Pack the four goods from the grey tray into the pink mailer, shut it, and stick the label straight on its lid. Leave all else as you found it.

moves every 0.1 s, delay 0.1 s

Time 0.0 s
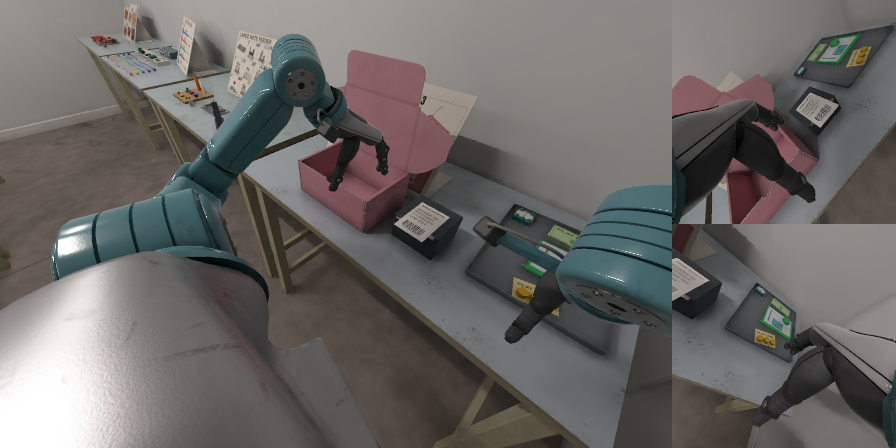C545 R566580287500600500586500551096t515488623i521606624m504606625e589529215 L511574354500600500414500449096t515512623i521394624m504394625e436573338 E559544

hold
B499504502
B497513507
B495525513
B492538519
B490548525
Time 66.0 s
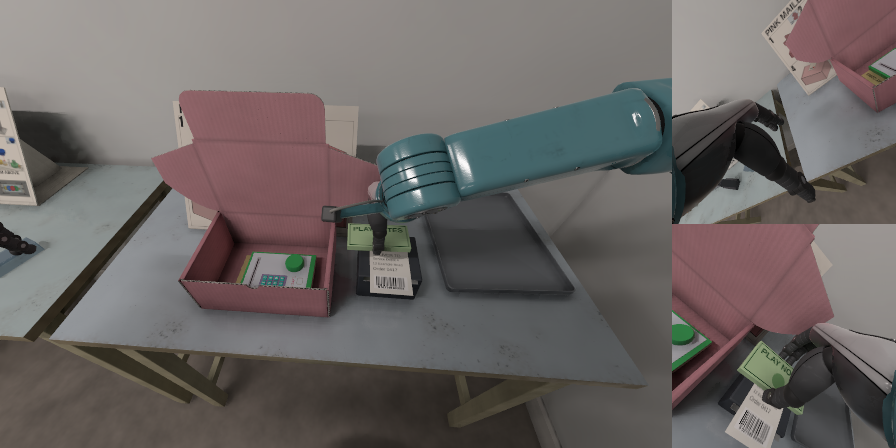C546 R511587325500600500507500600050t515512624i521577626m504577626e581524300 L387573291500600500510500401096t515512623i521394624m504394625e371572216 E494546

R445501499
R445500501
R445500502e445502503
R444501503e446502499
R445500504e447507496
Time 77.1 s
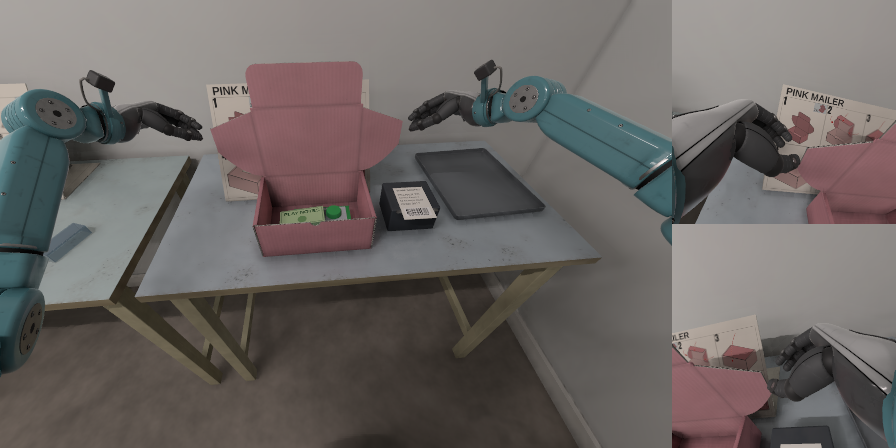C546 R541566390420557518522499598024t515528624i521565625m504567625e603548291 L427567379575557533540500408022t515471624i521434625m504434625e402572275 E494546

R477505498t500499500i500501500m500499500 L524505502
R481504498 L519504502m500499501
R486503498 L513503502
R493502499 L506502501
hold
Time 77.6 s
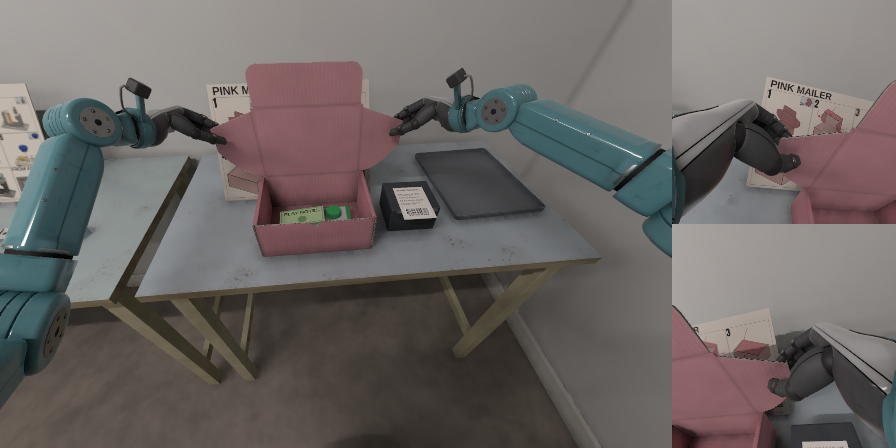C546 R532568389420557518521499598024t515527624i521566625m504566625e600548293 L436568380575557533540500408023t515472625i521434626m504434626e405575276 E494546

hold
hold
Rt500503500i500496500m500496500 Lt500494500i500506500m500506500
hold
Rt500503500i500495500m500496500 Lt500494500i500507500m500506500
Rt500503500i500495500m500496500 Lt500494500i500507500m500506500
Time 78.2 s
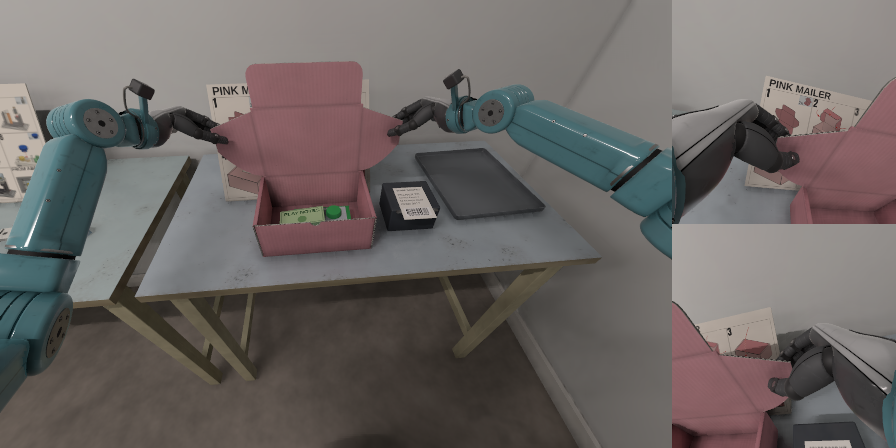C546 R532568389420557518522499598017t516530624i521562625m504562625e600548293 L436569379575557533540500408011t515466625i521441626m504440626e405575276 E494546

Ri500495500m500496500 Lt500494500i500507500m500506500
Rt500503500i500495500m500496500 Lt500494499i500507499m500506499
Rt500503500i500495500m500495500 Lt500494499i500506499m500507499
Rt499503500i500495500m500495500 Lt500497499i500503499m500502499
Rt499503500i500495500m500495500 Lt501493497i499504498m500502498
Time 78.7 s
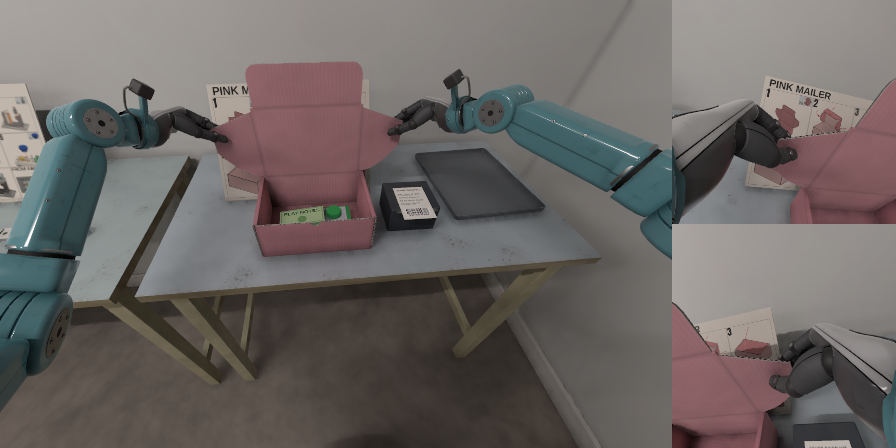C546 R532568389420557518522499598005t515534624i521554626m504555625e600548293 L436569380575557533540500408001t515462625i521448626m504445626e405575276 E494546

Rt500503501i500496500m500495500 Lt501488496i499506497m500503498
Rt500504501m500498500
Rt500501499
Rt501505498i499496499m500498499
Rt501508497i499494498m500496498 Lm501504498
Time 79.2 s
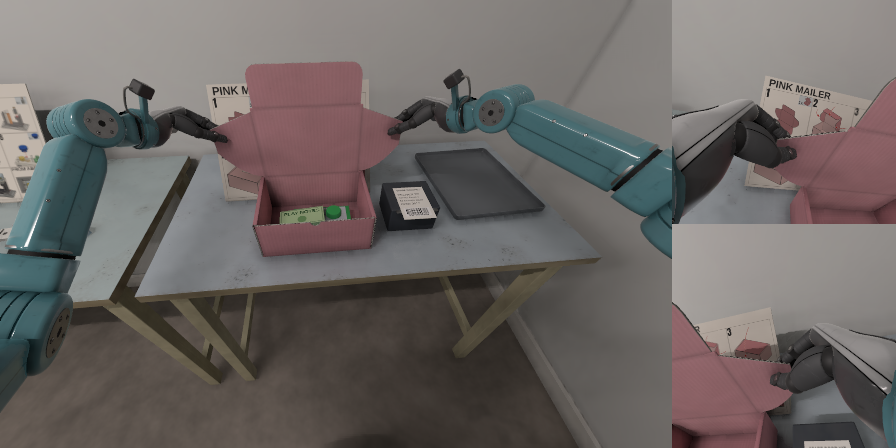C546 R532568389420557518522499598001t515536624i521551626m504553626e600548293 L436569379575557533540500408000t515460624i521448625m504444626e405575276 E494546

R500500498500501500500t501509497i499493497 L500500498500498499500
R500500494500504501500t501511497m501495498e508494495 L501500494500495499500
R500501488500509502500i499494498 L503500489500491499500
R498501483500513502500 L505500484501487499500
R496501480500514502500i500493497m500494497 L508500482501485498500
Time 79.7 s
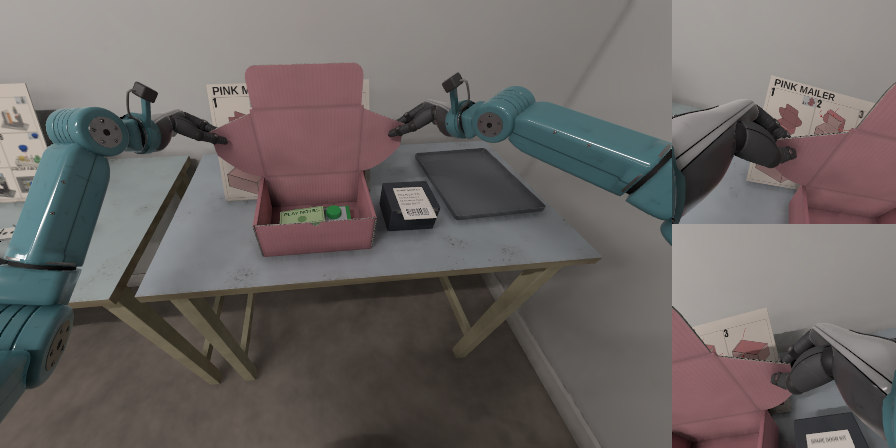C546 R532569384422556530535499594000t514537624i520550625m505553626e605547290 L437569375570556545554500416000t514460624i521448625m505444626e405580272 E494546

R494501480500515502500 L510500482501485498500
R491500481501516502500 L513499483501485498500
R488500482501516503500 L516500484502485498500t503492497m500506497
R485500482501516503500 L519500486502485498500
R485500483501516502500e486508509 L519500487502484498500i500509497
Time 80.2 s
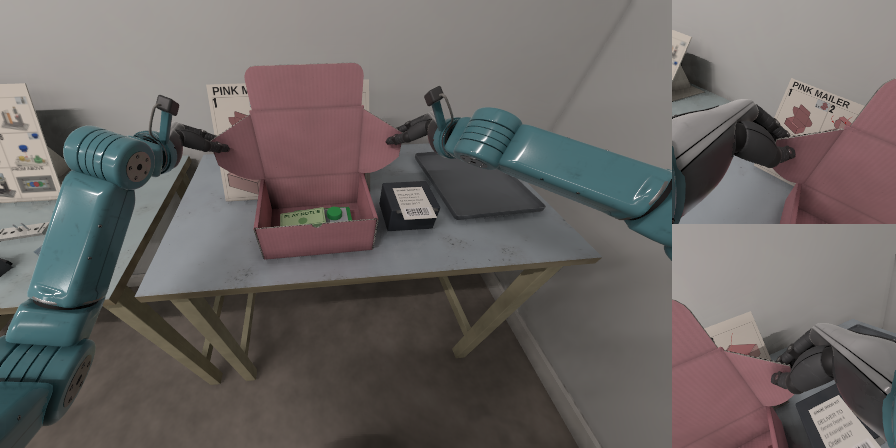C546 R529569376433552552561500579000t515538624i522551626m504551625e605553288 L442569367556552565575500434000t514459624i521446626m505445625e411590267 E494546

R483501485501516502500t501509497i498492497m500497499e482506512 L520500489501484498500
R482501487501515502500 L520501490501484498500t503492497m500503499
R481501488501515502500 L521501492502485499500e523504506
R480502490501516501500 L522501494502485499500e518498508
R479502492501516501500 L522500497501485499500e517493512
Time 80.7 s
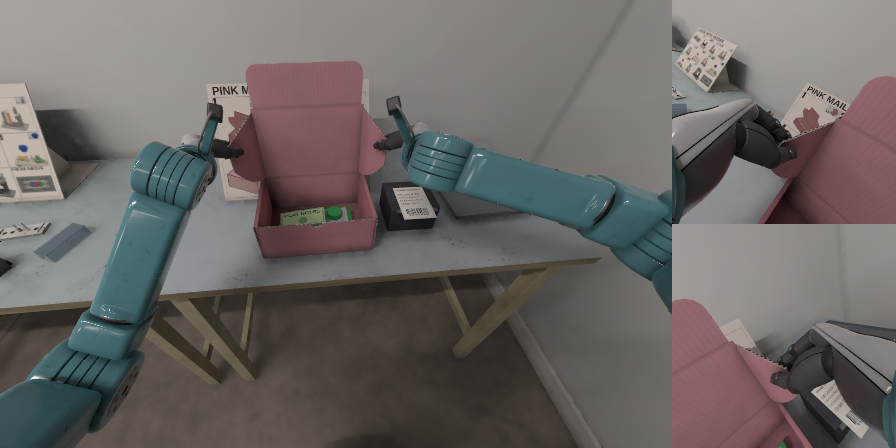C546 R521568370449548571581500559000t516537624i521552626m504550625e593556295 L451569363536548580591500459000t516461624i522447626m505447624e422593269 E494546

R478502493501515501500 L523500498501486499500t501490497i498508497m499500500e517490514
R480502495501512501500 L521500500501488500500e517491513
R483501497500509500500 L516501501501491500500e516493509
R488501498500505500500t499510496m500499500 L511501501501495500500
L507501501
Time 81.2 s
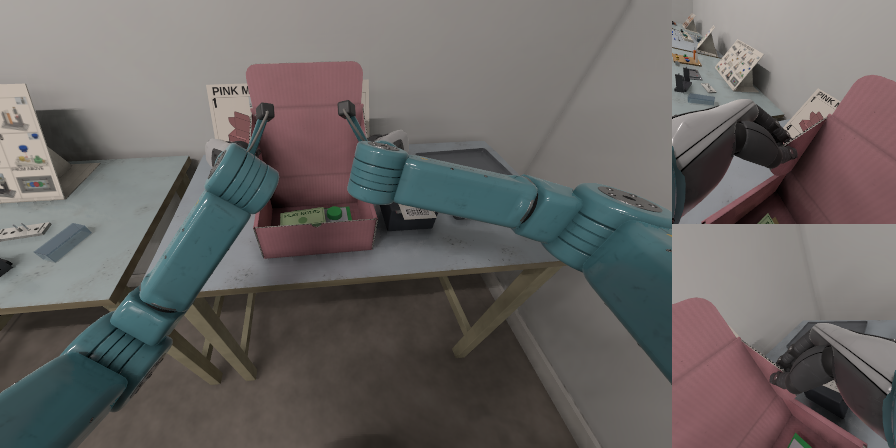C546 R515568369462546580590500543000t516537624i520553626m504551625e578558301 L457568363522546586597500476000t516461624i520445626m504447624e430590274 E494546

hold
hold
hold
R497505495501498500500 L504505496501502500500
R499510489503497500500t498510497e505515495 L505509490504502501500
R500517483506496500500e509528489 L505516484507503501500t499491497i500511496m501500500
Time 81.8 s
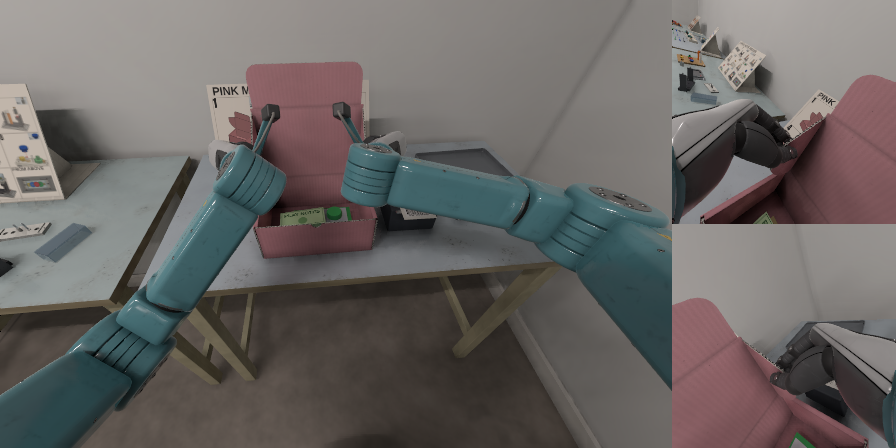C546 R515570367462544581590499543000t516537624i521553626m504551625e579561300 L458570361521543587597501476000t516461624i520445626m504446625e430592272 E494546

R501523480509495501500e511537483 L505522481509504501500
R501527479510494501500e513540478 L504526481510506502500
R502530482510493500500e515539474 L502529483510508503500
R504532486510492499500e518536471 L500531486509509503500
R505533488509491498500e519531469 L498532488509509503500
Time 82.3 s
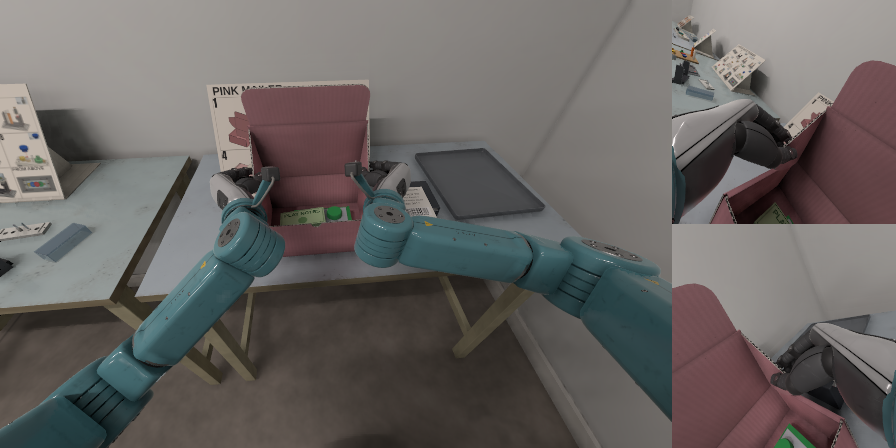C546 R517580358454526585586490550002t514537624i521554627m504552626e586580289 L458581351528527592595510469001t516461624i522444627m504446625e419602257 E494546

R504529492507492498500e516523474 L499528492507508502500
R502522495505493499500e511514482 L500521496504507502500
R500514498e506507491 L501513499502505502500
Re502503496
Lm500500501
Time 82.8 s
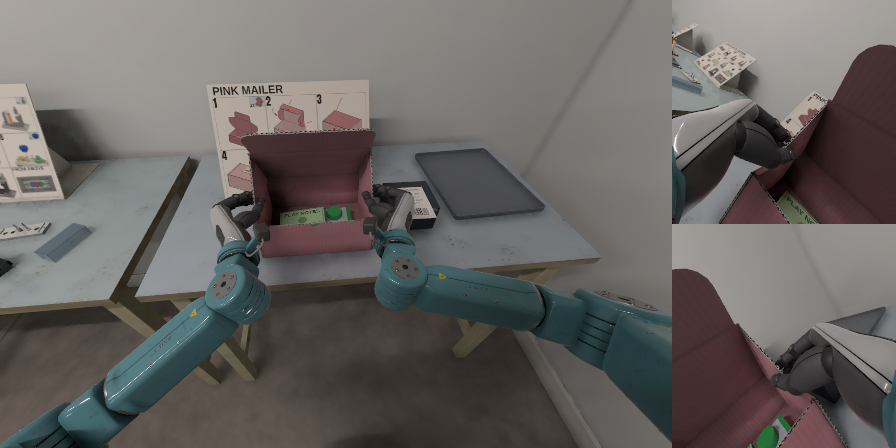C546 R518588355448519583582485555003t515536624i521554627m504552626e590587281 L458588348534519592592516463003t515462624i522443627m504446625e413604249 E494546

hold
L501504501t500492497i499510496
Lt500497499i500503499m500500499
Lt500501500i500499500
Lt500501500i500499500m500499499
Lt500502500i500499500m500498500
L501502501499501500500t500502500i500499500m500497500
